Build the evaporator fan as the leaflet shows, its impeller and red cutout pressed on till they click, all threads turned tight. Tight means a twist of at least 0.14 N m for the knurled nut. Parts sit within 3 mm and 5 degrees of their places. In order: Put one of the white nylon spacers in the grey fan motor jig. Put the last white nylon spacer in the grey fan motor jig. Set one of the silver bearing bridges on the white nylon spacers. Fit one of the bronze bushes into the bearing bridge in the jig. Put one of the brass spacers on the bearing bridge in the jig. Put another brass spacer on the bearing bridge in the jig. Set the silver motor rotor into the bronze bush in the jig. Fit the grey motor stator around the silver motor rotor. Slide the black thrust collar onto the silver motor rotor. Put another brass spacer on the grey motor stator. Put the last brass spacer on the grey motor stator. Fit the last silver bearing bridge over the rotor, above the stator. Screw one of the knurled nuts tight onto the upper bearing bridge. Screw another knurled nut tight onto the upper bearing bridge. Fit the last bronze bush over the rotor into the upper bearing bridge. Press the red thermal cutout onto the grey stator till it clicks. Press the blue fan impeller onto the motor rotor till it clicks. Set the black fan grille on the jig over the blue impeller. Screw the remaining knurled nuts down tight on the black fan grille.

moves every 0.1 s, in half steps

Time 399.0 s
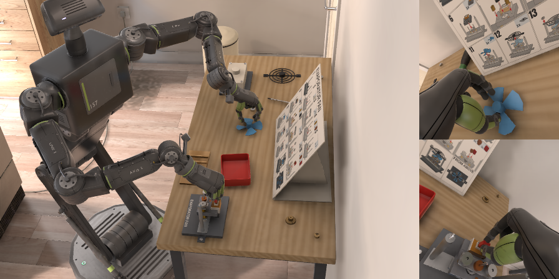C541 R484807540508600499598492481000t515538624i516556626m507545563r490543556l478542551e383771523 L516820650500600500402500480034t515478625i524428626m506429625r490460566l479461559e477756720

R499504499499500501500
R497504500
R497502500
R497504500
hold
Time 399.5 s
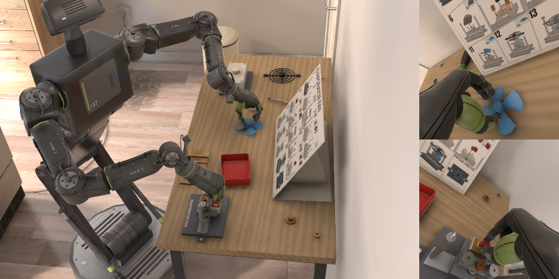C541 R485809540508600499598492481000t515538624i516556626m507545563r490543556l478542551e383771523 L516820650500600500402500480034t515478625i524428626m506429625r490460566l479461559e477756720

R497502500
hold
R497498500
hold
R497498500t503517494i503482493
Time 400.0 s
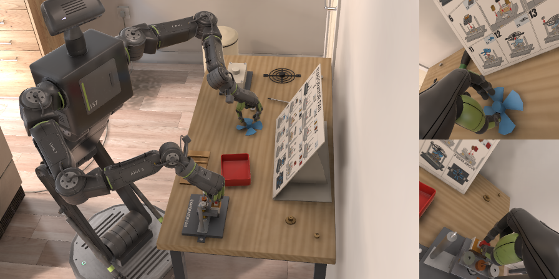C541 R485809540508600499598492481000t515538624i516556626m507545563r490543556l478542551e383772523 L516820650500600500402500480034t515478625i524428626m506429625r490460566l479461559e477756720

R497502500499500499500t505527488i506473486r500500501
R496506502497500497500t506531484i507469482
R494510500t505532484i507468482
R493514499499502501500r500500499
R493518499e501496499
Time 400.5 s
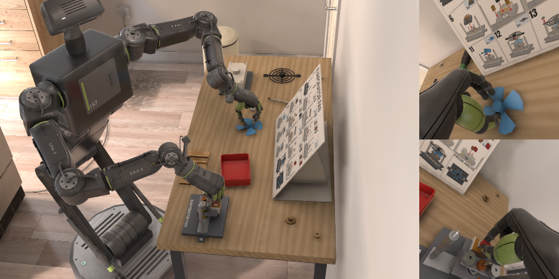C541 R485809540509600497598490480000t515539624i516555625m507545563r490543556l478542551e383772523 L516820650500600500402500480034t515478625i524428626m506429625r490460566l479461559e477756720

R492522500500500506500
R490526499
R490532499
R489534498
R487538499502500507500
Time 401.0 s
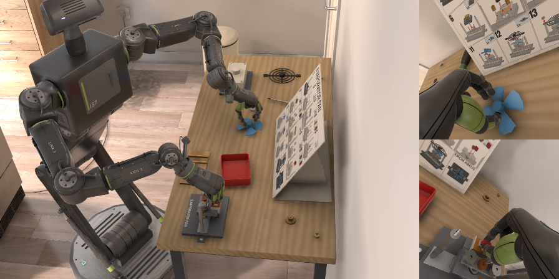C541 R484810540509600497598490481000t515540623i516556626m507545563r490543556l478541551e382771523 L515819650500600500402500480034t515478625i524428626m506429625r490460566l479461559e477757720

R487544499
R487548499500502508500
hold
hold
hold
R489540498502500507500
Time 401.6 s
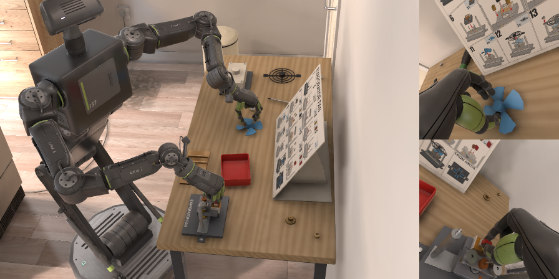C541 R484810540509600497598491480000t514541623i516557626m507545563r490543556l478541551e383772523 L515819651500600500402500480034t515478625i524428626m506429625r490460566l479461559e477757720

R491532498
R494526497502500504500
R496518499500500503500
R497512497
R499506499500500500500
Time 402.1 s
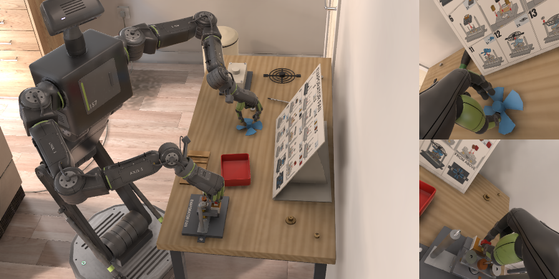C541 R484810540509600497598491480000t515541623i516556626m507545563r490543556l478541551e383771523 L516820650500600500402500480034t515478625i524428626m506429625r490460566l479461559e477757720

R499502499
R499500499
R499498499
R499496499
hold
R499496499
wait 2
Rt503526488i505473487
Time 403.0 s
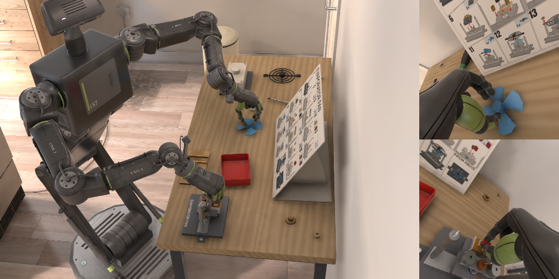C541 R484809540509600498598491480000t515540624i516556626m507545563r490543556l478541551e383771523 L516820650500600500402500480034t515478625i524428626m506429625r490460566l479461559e477757720

R499498499t502518493i504481492
Rt501506498i501493498
Rt499499500i496501500
Rt498497500i492504500
Rt500497499i497504499
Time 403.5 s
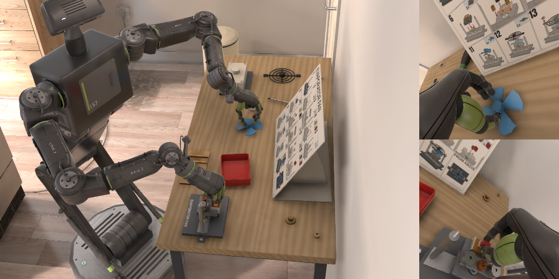C541 R485809540509600497598491480000t515536624i516558626m507545563r490543556l478541551e383771523 L516820650500600500402500480034t515478625i524428626m506429625r490460566l479461559e477757720

R499500499
hold
Rt500499500
hold
hold
